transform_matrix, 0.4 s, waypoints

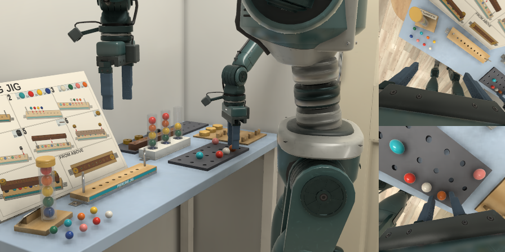R 205 -363 34, -1 0 -100, 39 -92 -1, 35. L 399 122 250, 0 0 -100, 0 -100 0, 110. Base. Camera 48 1101 431, 19 -95 -23, -98 -20 0
right matrix: 0.921 0.390 -0.006 0.205 0.390 -0.921 0.004 -0.363 -0.004 -0.006 -1.000 0.034; gripper: 0.035
left matrix: 1.000 0.001 0.001 0.399 0.001 -1.000 0.000 0.122 0.001 0.000 -1.000 0.250; gripper: 0.110
base: 0.000 0.000 0.000

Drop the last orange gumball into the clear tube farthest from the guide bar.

right matrix: 0.921 0.389 -0.007 0.205 0.389 -0.921 0.005 -0.362 -0.005 -0.007 -1.000 0.028
